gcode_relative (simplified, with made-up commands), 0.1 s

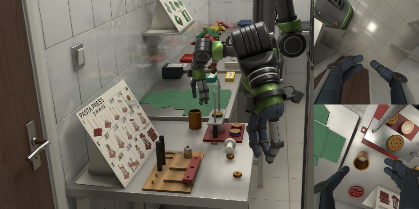R 370 -250 923, -1 1 -100, -54 84 1, 81, tips 0 -49 145, 12 49 147, -12 48 147. L 60 678 1111, 0 0 -100, -49 87 0, 16, tips 0 17 146, 12 -16 146, -12 -16 146. Base. Camera 37 1556 1522, 26 -91 -32, -96 -26 -7

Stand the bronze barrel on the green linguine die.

T1 G91 G1 X4.4 Y-1.5 Z-6.0 A-0.4 B0.0 C-1.0 S80.8
T2 G91 G1 X0.0 Y0.0 Z0.0 A0.0 B0.0 C0.0 S16.2
